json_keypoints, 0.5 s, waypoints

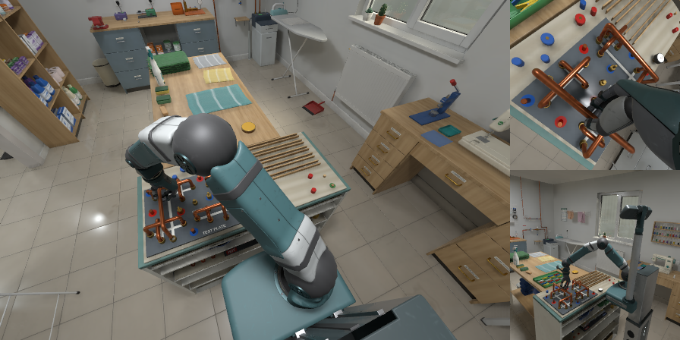R 496 355 150, -1 60 -80, 1 -80 -60, 10, tips 15 35 124, 24 60 125, 6 60 125. Base. Head -21 51. Camera 11 147 792, 58 -22 -78, -35 -94 0
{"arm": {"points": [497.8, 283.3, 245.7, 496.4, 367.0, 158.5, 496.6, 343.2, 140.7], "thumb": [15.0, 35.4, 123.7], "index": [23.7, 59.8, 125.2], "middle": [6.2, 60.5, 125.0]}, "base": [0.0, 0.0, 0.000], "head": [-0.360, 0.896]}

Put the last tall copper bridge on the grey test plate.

{"arm": {"points": [498.6, 283.9, 231.6, 497.7, 363.4, 141.2, 497.6, 347.3, 129.3], "thumb": [17.0, 50.4, 118.6], "index": [22.3, 49.9, 121.3], "middle": [5.8, 53.4, 121.9]}}
